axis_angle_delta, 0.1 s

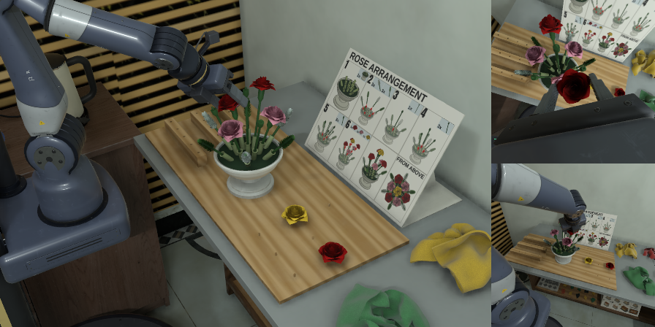R 437 -106 1130, 60 9 -79, 51 -81 29, 62. Base. Camera -77 -1223 1841, 35 73 -58, 88 -47 -6

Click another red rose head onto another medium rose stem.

position: -1.5 5.1 0.0; rotation: -0.10 -0.59 -0.80 3.1; gripper: 5.3
base: 0.0 0.0 0.0
